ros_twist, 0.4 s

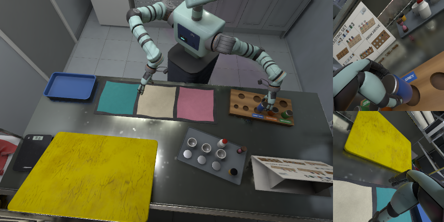R 557 63 195, 0 0 -100, 100 0 0, 81, tips 13 -10 103, 18 89 104, 3 90 105. L 97 652 102, 0 0 -100, -70 -72 0, 41, tips 12 -11 105, 18 -64 105, 3 -64 105. Base. Camera 906 530 1055, -33 -29 -90, -68 73 1

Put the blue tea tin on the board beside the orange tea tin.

right_twist: {linear: {x: 0.000, y: 0.000, z: 0.000}, angular: {x: 0.00, y: 0.00, z: 0.00}}
right_gripper: {position: 0.081}
right_thumb: {thumb_x: 0.000, thumb_y: 0.000, thumb_z: 0.000}
right_index: {index_x: 0.000, index_y: 0.000, index_z: 0.000}
right_middle: {middle_x: 0.000, middle_y: 0.000, middle_z: 0.000}
left_twist: {linear: {x: -0.001, y: 0.001, z: -0.047}, angular: {x: 0.00, y: 0.00, z: 0.00}}
left_gripper: {position: 0.026}
left_thumb: {thumb_x: 0.000, thumb_y: 0.000, thumb_z: 0.000}
left_index: {index_x: 0.000, index_y: 0.000, index_z: 0.000}
left_middle: {middle_x: 0.000, middle_y: 0.000, middle_z: 0.000}
cmd_vel: {linear: {x: 0.000, y: 0.000}, angular: {z: 0.000}}
